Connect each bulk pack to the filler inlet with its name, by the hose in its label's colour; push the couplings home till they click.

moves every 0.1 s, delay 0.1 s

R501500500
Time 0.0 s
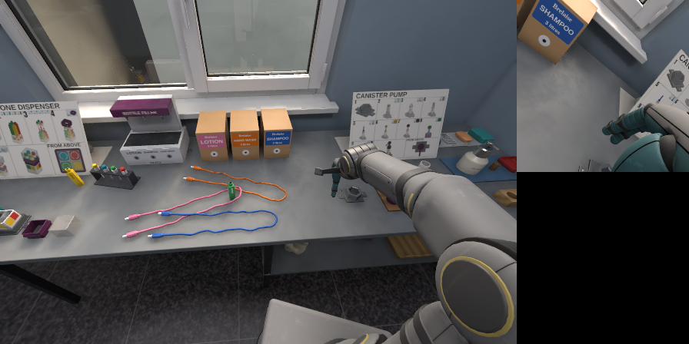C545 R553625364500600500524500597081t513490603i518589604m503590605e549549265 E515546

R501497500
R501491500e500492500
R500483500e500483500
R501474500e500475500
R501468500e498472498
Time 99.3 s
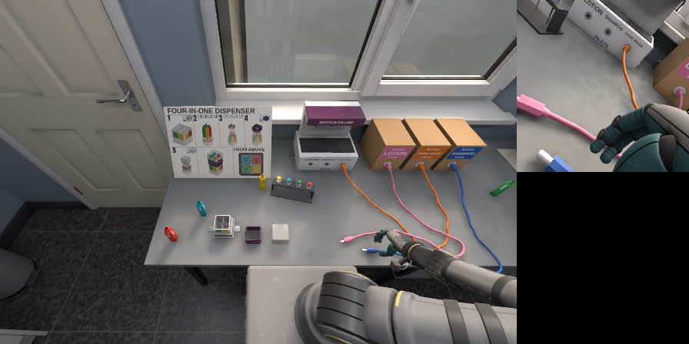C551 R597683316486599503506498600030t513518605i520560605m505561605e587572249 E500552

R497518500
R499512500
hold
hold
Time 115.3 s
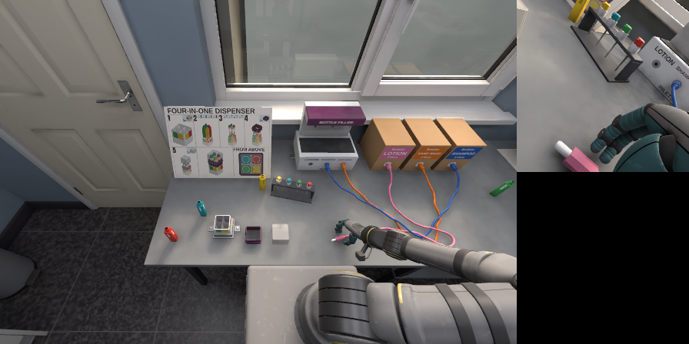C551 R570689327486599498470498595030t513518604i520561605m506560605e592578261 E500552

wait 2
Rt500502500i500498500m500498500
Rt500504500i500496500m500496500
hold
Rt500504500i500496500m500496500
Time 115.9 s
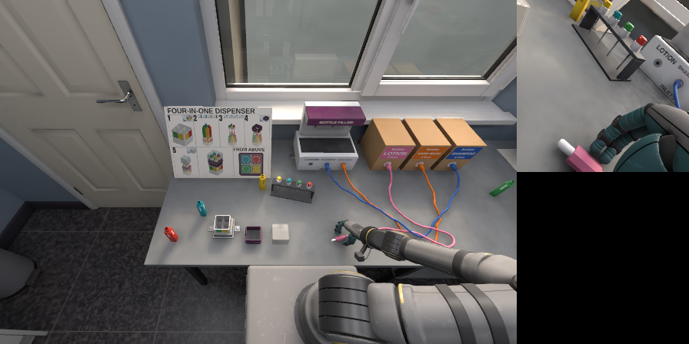C551 R570690327486599498470498595028t513519604i520559605m506559605e593580261 E500552

Rt500504500i500496500m500496500
Rt500504500i500496500
Rt500504500i500496500m500496501
Rt500504500i500496500m500496501
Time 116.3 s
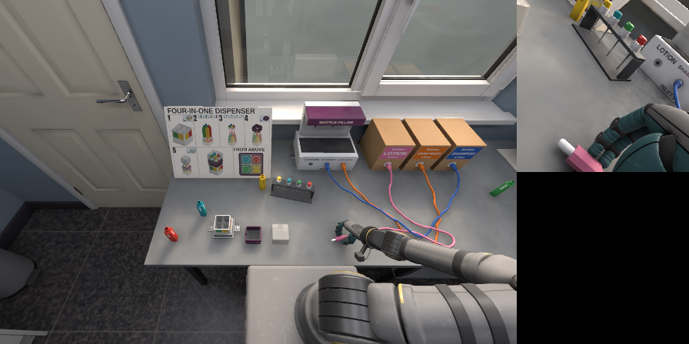C551 R570690327486599498470498595019t513522604i520554605m506554605e593580261 E500552

Rt500504500i500496500
Rt499500500i500499500m500495500
Rt500499500i500501500m500495500
R501501500499500500500t500501500i500499500m500499500
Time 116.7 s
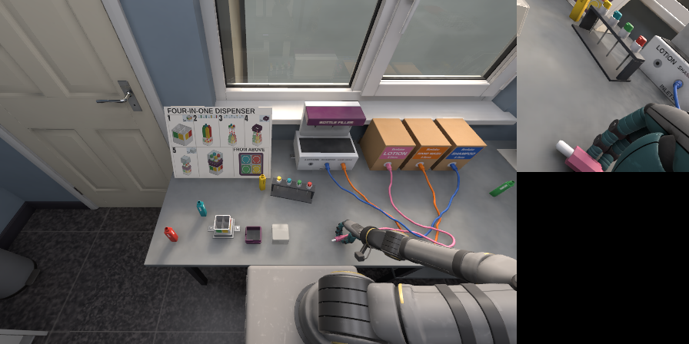C551 R570690327486599498470498595014t513525605i520552606m506551605e593580261 E500552

Rt501511497i499495499m499498499
Rt502520493i498491497m499495497
Rt502525491i498488496m499491496
Rt502522492
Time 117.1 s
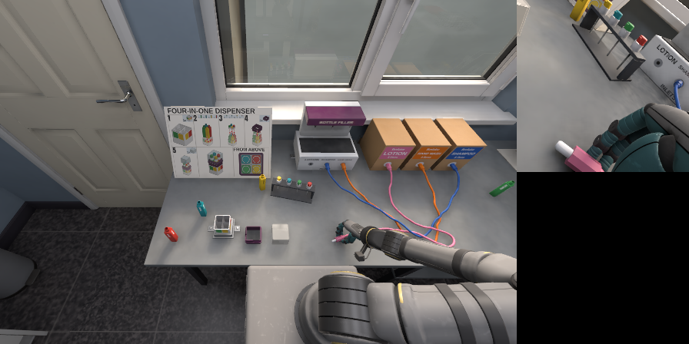C551 R570690327486599497470498595011t513527604i520551606m505549605e593579261 E500552

Rt502521492m500491496
Rt502522491i498487495m499490495
hold
hold
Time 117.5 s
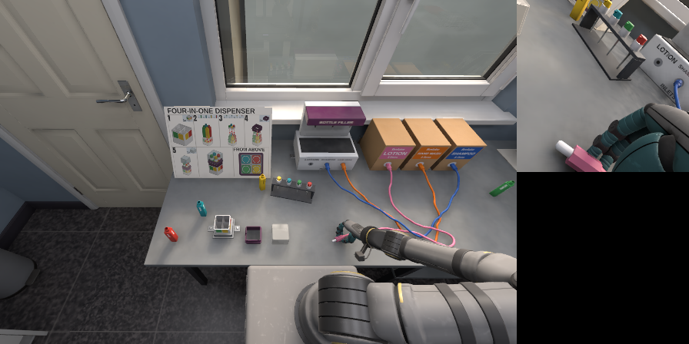C551 R570690327486599497470499595010t513528604i520551606m506549604e593579261 E500552

R500485503499504500500
R500471507498508500500
R499463511497515500500
R499467515496519500500
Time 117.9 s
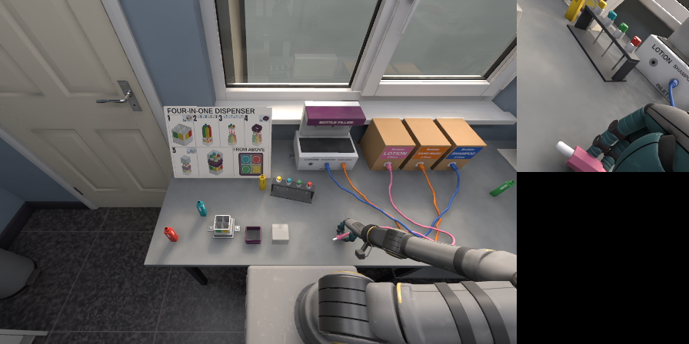C551 R570684328486599497475500597010t512528604i520550605m504549604e588572262 E500552

R499473517495523500500
R499476518494524499500
R499478518493524498500
R499478518492524497500
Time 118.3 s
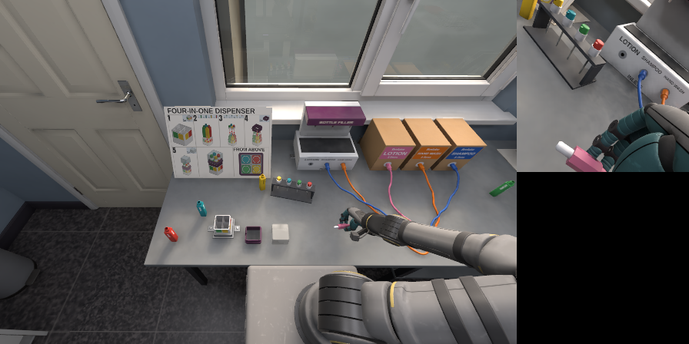C551 R570676333485599495498505600010t512528604i520550605m504549604e584567262 E500552

R498480519492524497500
R498481520493524497500
R498483521493524496500
R498484522494523496500
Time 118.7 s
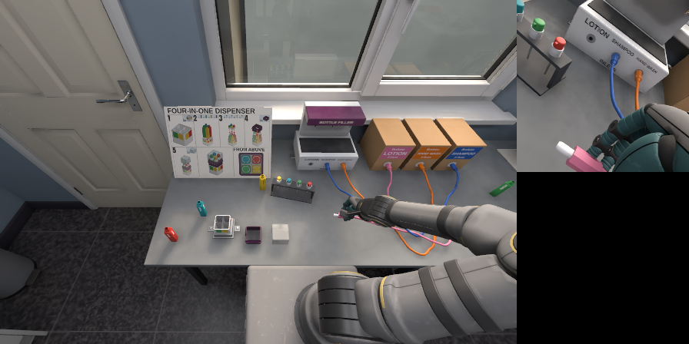C552 R570669339486599490527514595010t512528604i520550605m504549604e576559268 E500552

R496485523494523495500
R496487523495524496500
R495489523497524496500
R495492524498524496500
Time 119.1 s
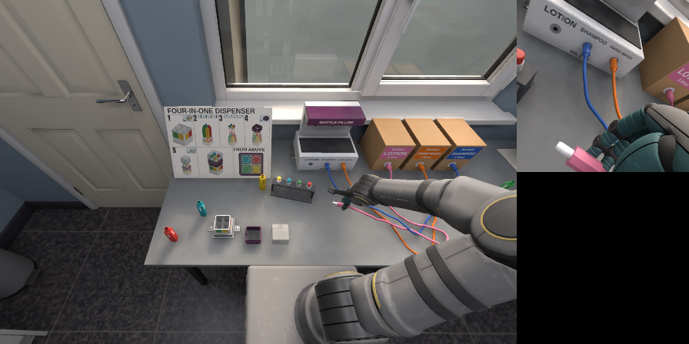C552 R569663347488598486556518581010t512528604i520550605m504549604e570557278 E500552

R494494525499523496500
R494495526500523496500
R494496526502523497500
R494498526503524497500
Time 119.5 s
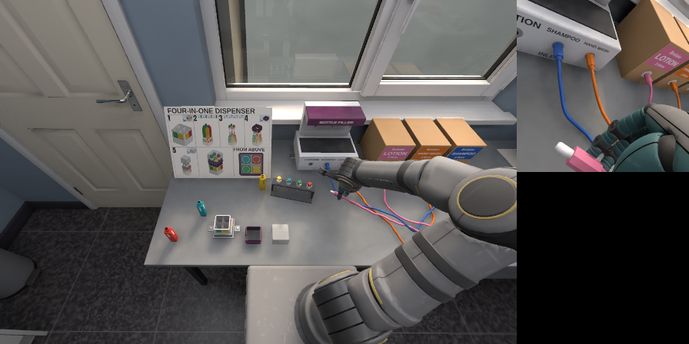C552 R567661354488599488574517565010t512528604i520550605m504549604e570558285 E500552

R493499526504524498500e500514528
R492499526505524499500e500516528
R493499526505524500500
R493499526506524500500
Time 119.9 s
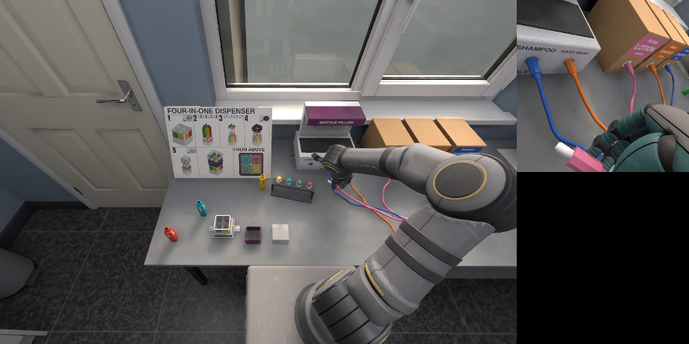C552 R564661365488599496591512539010t511528604i520550605m504549604e569564296 E500552

R492500528506524501500
R491503529506523501500
R488513534506521502500
R484524537505517502500
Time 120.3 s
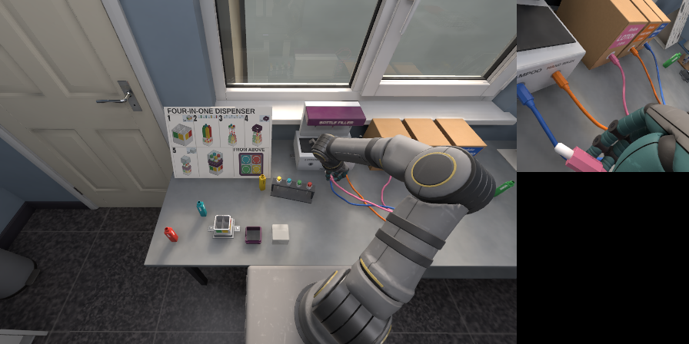C552 R562661373487599505598512516010t511528604i520550605m504549604e567569303 E500552

R481537535505511502500e489541538
R480545529504505501500e489541533
R483544518e491535525
R487536509503500500500e493524516
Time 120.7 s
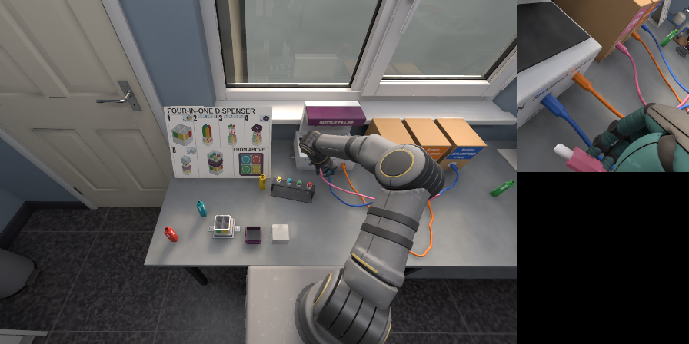C552 R555674386486598513599514501010t511528604i520550605m504549604e563584317 E500552

R493522503
hold
R499503500
hold
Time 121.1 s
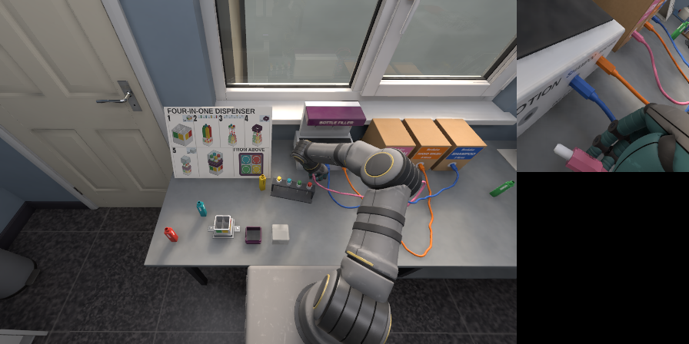C552 R552681387486598515599514501009t511528604i520550605m504549604e562588320 E500552

R500500500
hold
hold
R500499504500504501500
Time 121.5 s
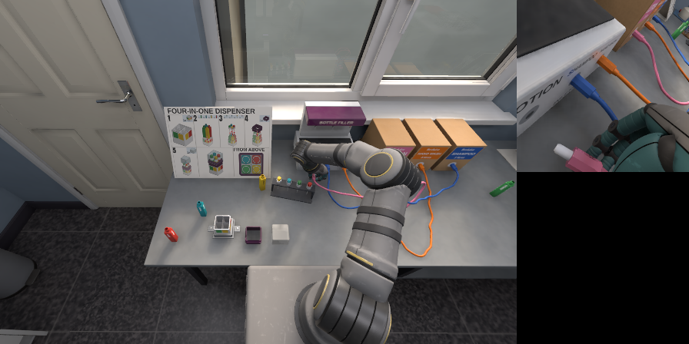C552 R552681387486598515599514501009t511528604i520550605m504549604e562588320 E500552

R500499509499509502500
R499500513499513502500
R499500516499513502500
R500500516499510502500
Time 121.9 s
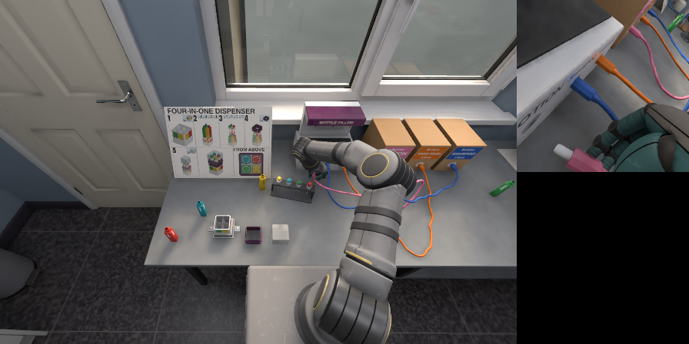C552 R552681390486598515599515493009t511528604i520550605m504549604e560590321 E500552

R500499516499507501500
R500499513
R500500511
R500500509501500500500
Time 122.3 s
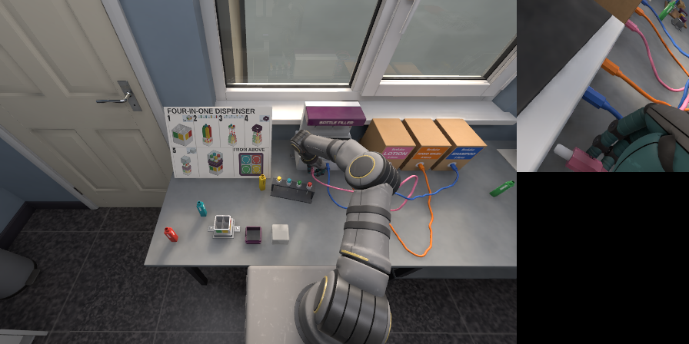C552 R552681395486598515597516483009t511528604i520550605m504549604e557595324 E500552

R501500508
R500499507501501500500
R499499508
R498499508500502501500
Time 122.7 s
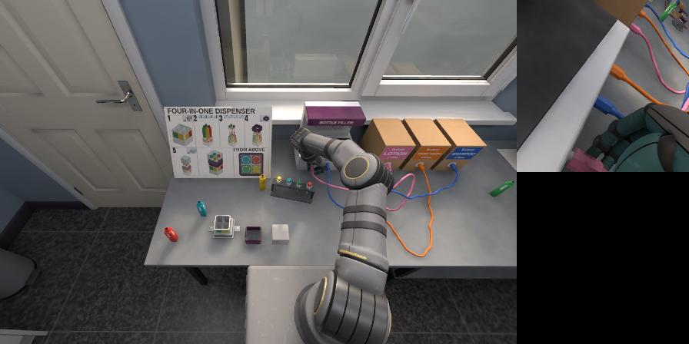C552 R552681398486598516597516483009t510528604i520550605m504550605e555597325 E500552

R498499508
R498499507500502501500
R498499508500502500500
R497499509500502500500
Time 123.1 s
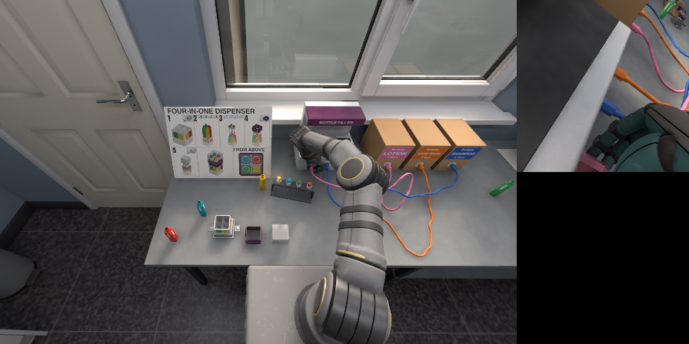C551 R552681400486598515597517480009t509528604i520550605m504550605e553600327 E500552

R497499510500502500500
R497498510
R497498509501501501500
hold
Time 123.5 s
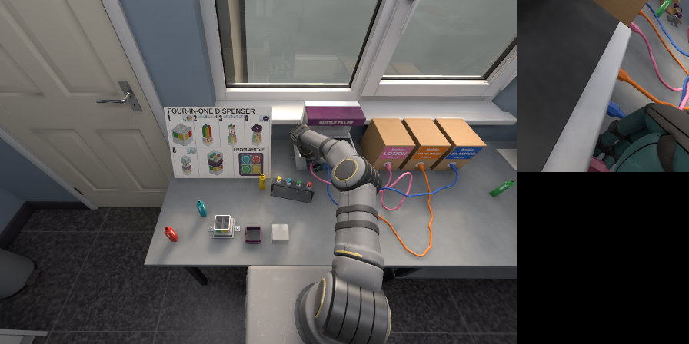C551 R551681401487598515596517478009t509529603i520551605m504551605e551601328 E500552

R498498506
R500499502501498500500
R501500498501496500500
R501501498
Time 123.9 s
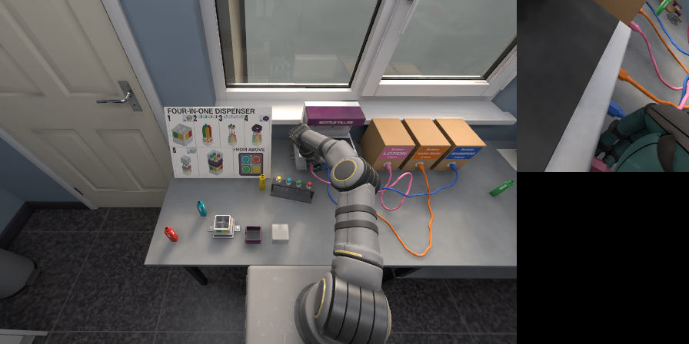C551 R551681401486598515596517478009t508530603i520551606m504552605e552601327 E500552

R501500499501498500500
hold
hold
hold
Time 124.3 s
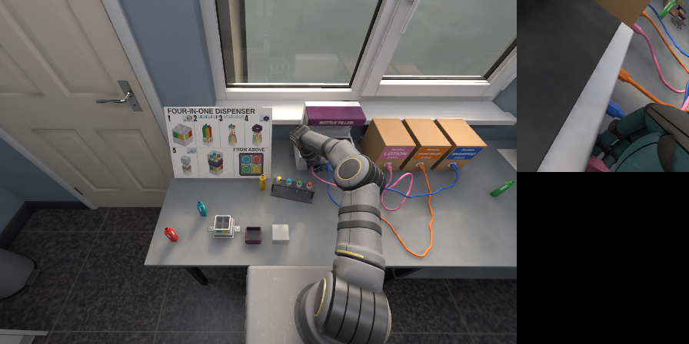C552 R552681400486598516597517480009t510529603i521551606m504551605e553600326 E500552

Rt505518493i498489496m500490496
R500500500t504507497i499497498m501498498
Rt503494501i500506500m501507500
Rt503489501i499509500m501510500
Rt503488501i500510500m501510500
Ri499506500m501505500
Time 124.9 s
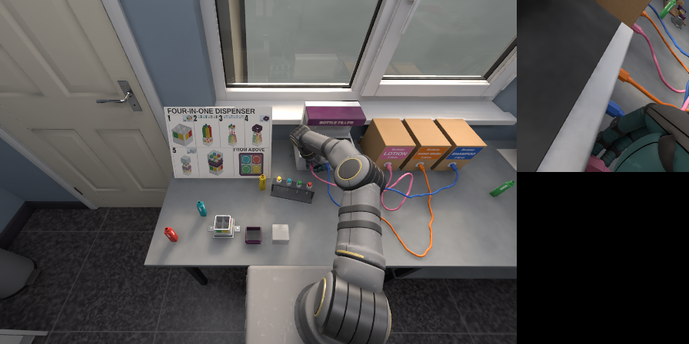C552 R552681400486598516597517480023t512523604i520557605m505558605e553600326 E500552

Rt500497500i500502500
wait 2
Rt500501500
R501494497
R502485493e510488494
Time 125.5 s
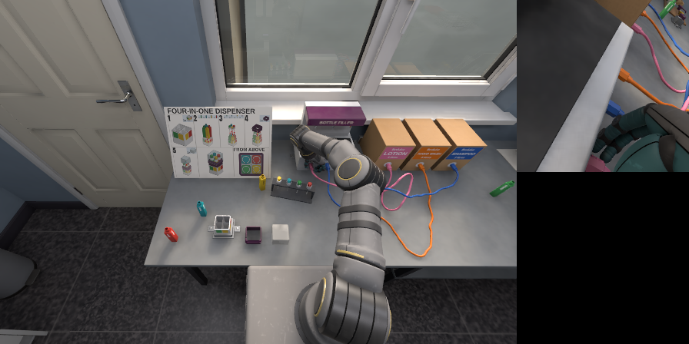C552 R552681400486598516597517480031t513518604i520561605m506561605e553600326 E500552

R503479484
R503479474
R503484469
R502489470
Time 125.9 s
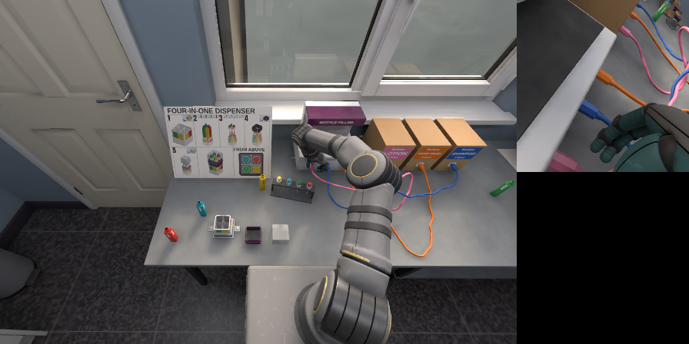C552 R552675394486598516597517480031t513518604i520561605m506561605e557593323 E500552

R501493478
hold
hold
hold
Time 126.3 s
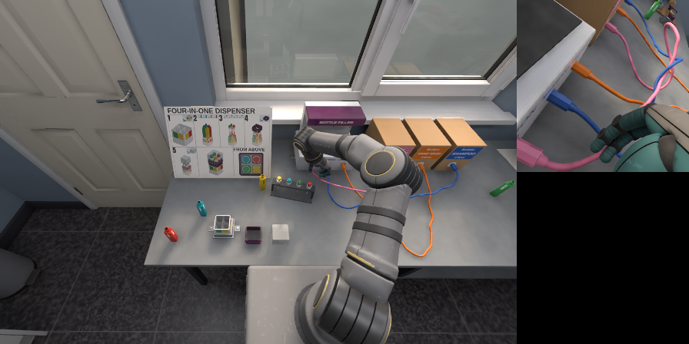C552 R553673387486598516597517480031t513518604i520561605m506561605e561585319 E500552

hold
R501485497499497499500t500494500i500506500m500506500
R502470493498493498500t500493500i500507500e504481488
R509454488497488496500e507469479
R519449484497485495500e510465472
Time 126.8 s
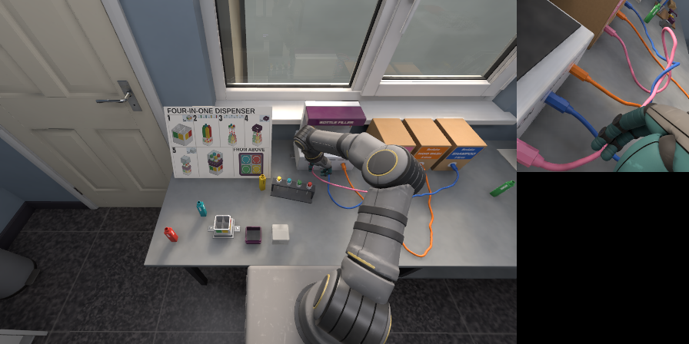C552 R553669386486598515597516483038t513514604i520565605m506565605e561583317 E500552

R532452482496484494500e512464466
R544461480496484495500e514468463
R553471479496485495500e515473463
R558479478496485495500e515478463
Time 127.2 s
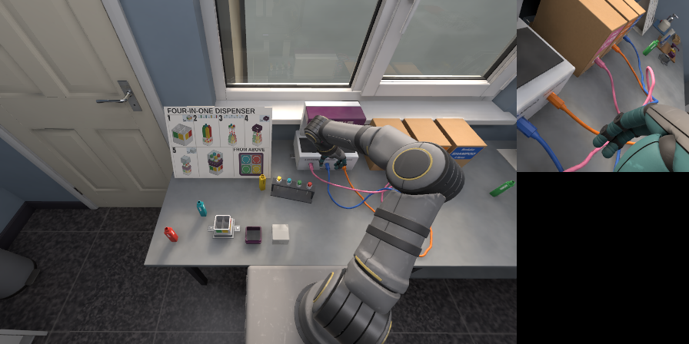C552 R562653381490599509600510500044t513511604i520568605m506567605e565571307 E500552

R560482478496485495500e513482464
R560484478496486495500e511484465
R559484479497487495500e509487467
R555485480497487495500e508489471
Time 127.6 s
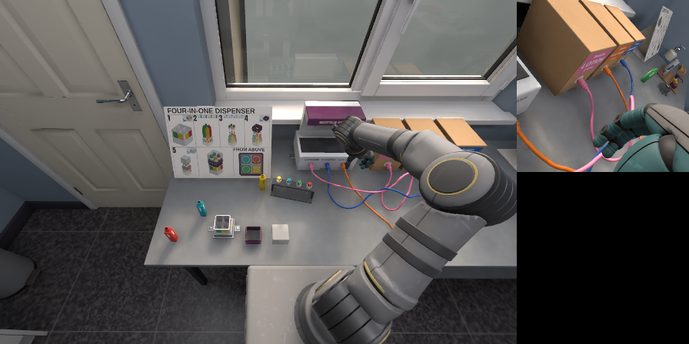C552 R582646373495600503598505518044t513511604i520568605m506567605e570564295 E500552

R545488483497489496500
R533491488498492497500
R519495493
hold
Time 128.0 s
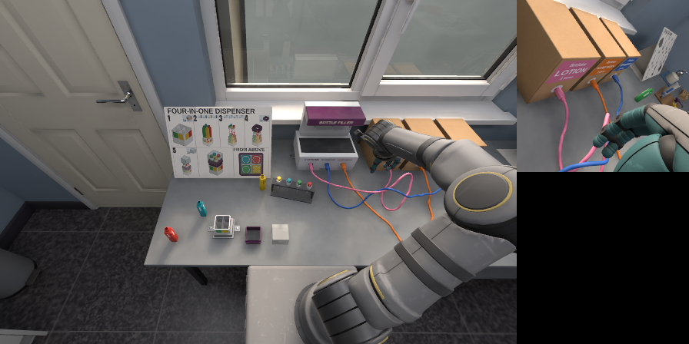C551 R599642367499600500595501531044t513511604i520568605m506567605e572561286 E500552

hold
hold
hold
B500496500
B500489500
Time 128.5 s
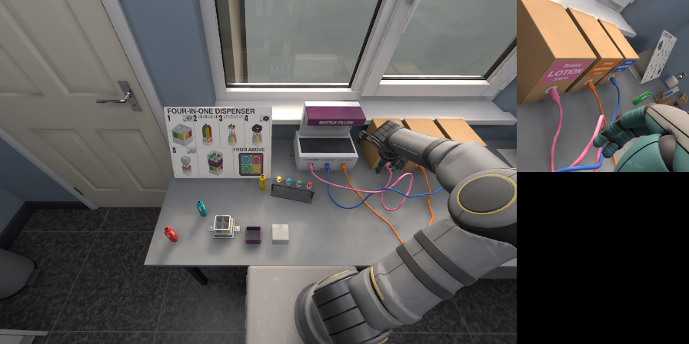C552 R601641367500600500595500532044t513511604i520568605m506567605e572561285 E500552

B500480500
B500471500
B500463500
B500455500
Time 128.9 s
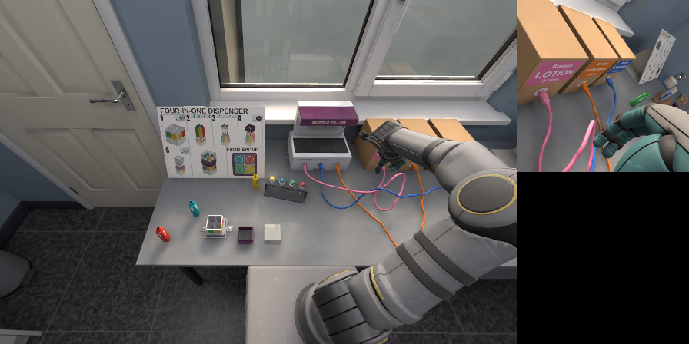C552 R601641367500600500595500532044t513511604i520568605m506567605e571561285 E500552

B500449500
B500443500
B500437499
B500432499
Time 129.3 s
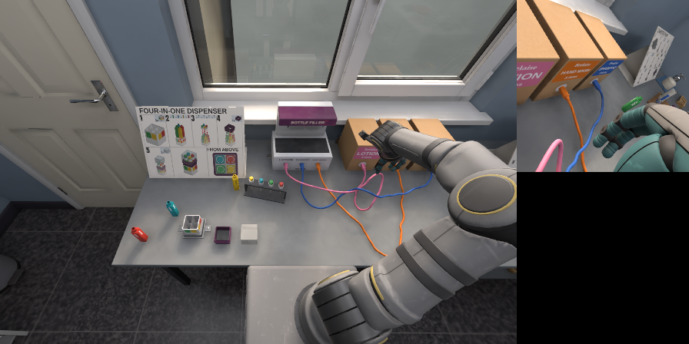C552 R601641367500600500595500532044t513511604i520568605m506567605e573561285 E500552

B500429500
B500427500
B500425500
B500425500
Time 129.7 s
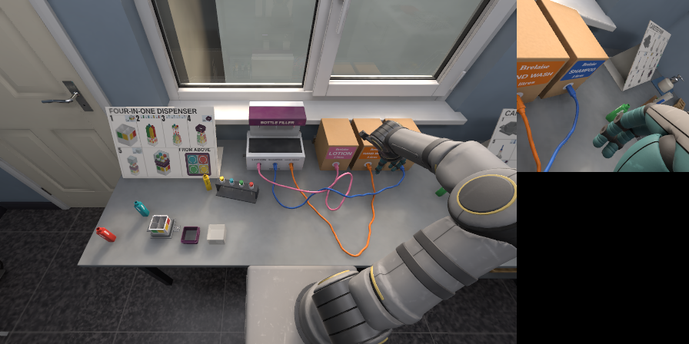C552 R601641367500600500595500532044t513511604i520568605m506567605e569561285 E500552

B501425500
B501427499
B500430499
B500434500
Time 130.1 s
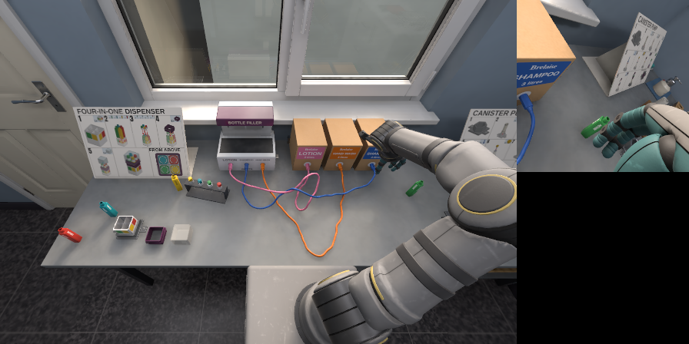C552 R601642367500600500595500532044t513511604i520568605m506567605e569561285 E500552

B500438500
B500443500
B500449500
B500457500
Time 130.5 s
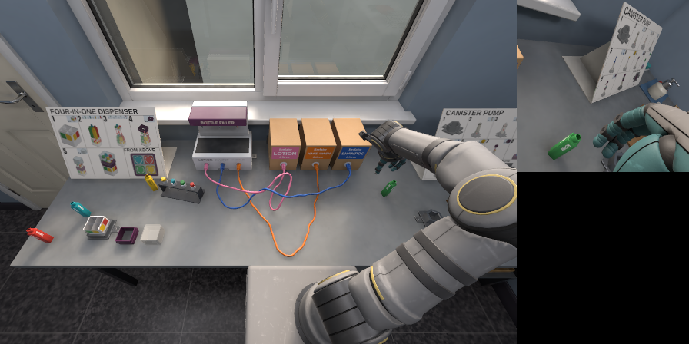C552 R601642367500600500595500532044t513511604i520568605m506567605e569561285 E500552

B500464499
B500472500
B500481500
B500490500
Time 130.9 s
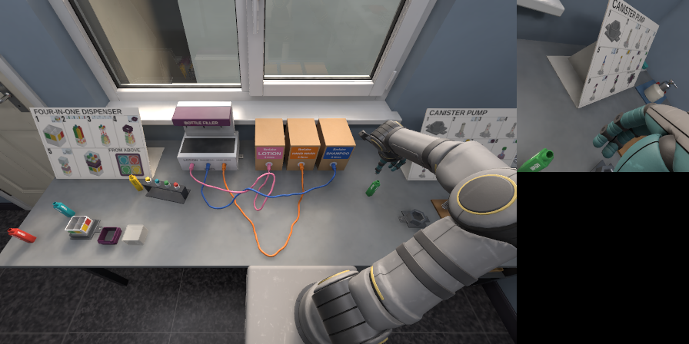C552 R600642367500600500595500532044t513511604i520568605m506567605e571561285 E500552

hold
hold
hold
hold
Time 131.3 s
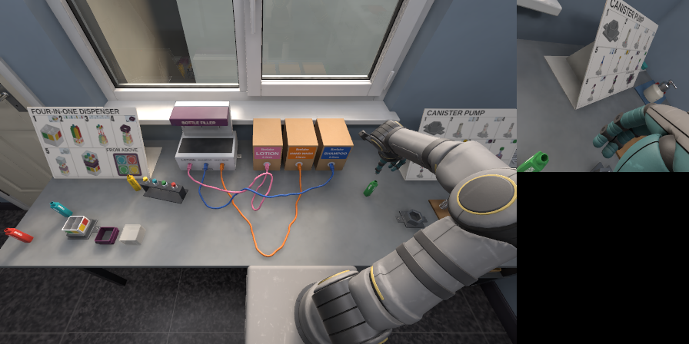C552 R601641367500600500595500532044t513511604i520568605m506567605e573561285 E500552

hold
R505512504
R511524507500499500500
R517538511500498500500
R519542512
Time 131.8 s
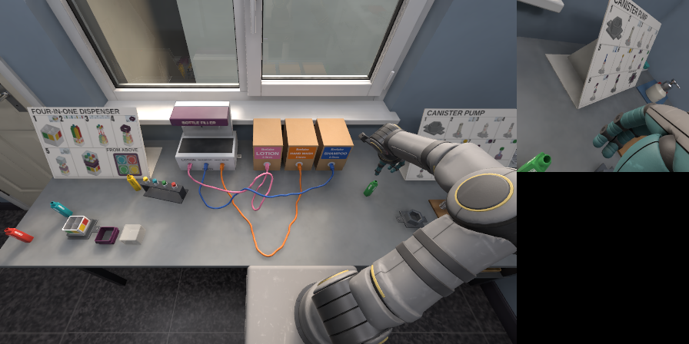C552 R603646368500600500595500532044t513511604i520568605m506567605e574562287 E500552

R517538511500498500500
R513530508e513521511
R508518505
hold
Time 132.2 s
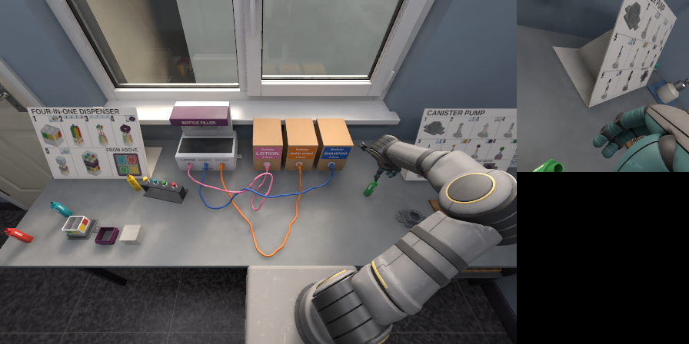C552 R608658371500600499594501534044t513511604i520568605m506567605e579570292 E500552

hold
hold
R499508504501502500500
R499517508501503500500
R498524509
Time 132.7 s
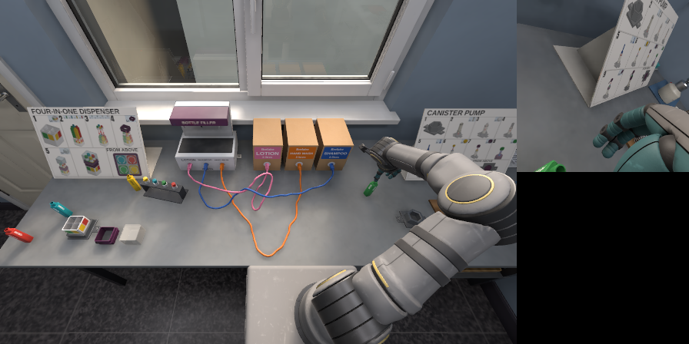C552 R609660372500600500594500534044t513511604i520568605m506567605e580573294 E500552

R499526506500502499500
R499525503
R500524501
R500522501
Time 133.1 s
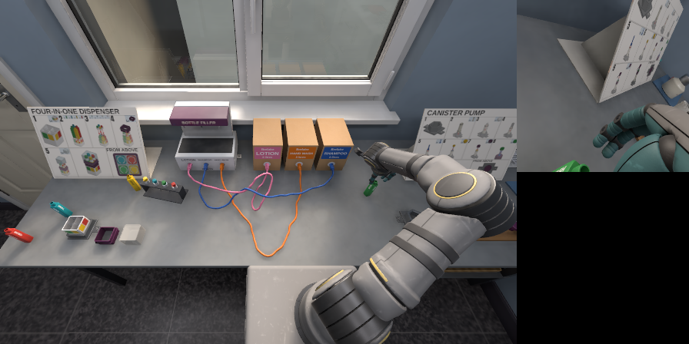C552 R608668374500600500595500531044t513511604i520568605m506567605e581578298 E500552

R500520500e505513504
R500513500
hold
hold
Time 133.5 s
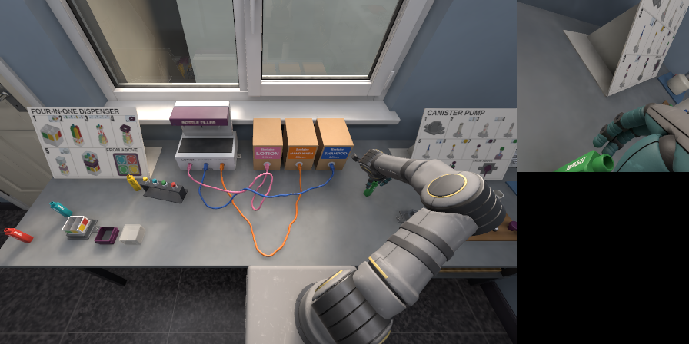C552 R608675374500600500595500531044t513511604i520568605m506567605e582582300 E500552

hold
Rt500504500i500497500m500498500
Rt500506500i500495500m500496500
Ri500495500m500496500
Rt500504500i500495500m500496500
